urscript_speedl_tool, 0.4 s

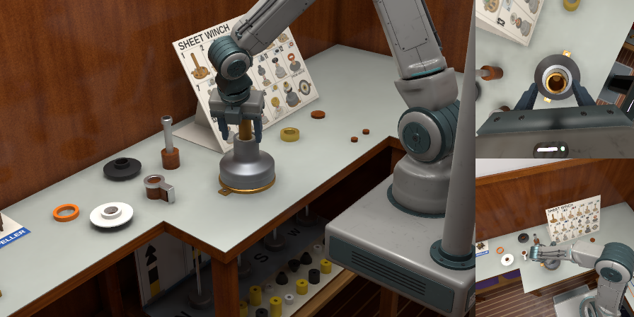R -20 683 1328, 8 94 32, 97 0 -24, 66. Base. Camera 806, -2 49 87, 100 4 0

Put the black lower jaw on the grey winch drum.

speedl(in_tool([-0.062, -0.145, -0.039, 0.02, 0.05, -0.06]), a=5)
rq_move(114)
set_base([0.000, 0.000, 0.000])
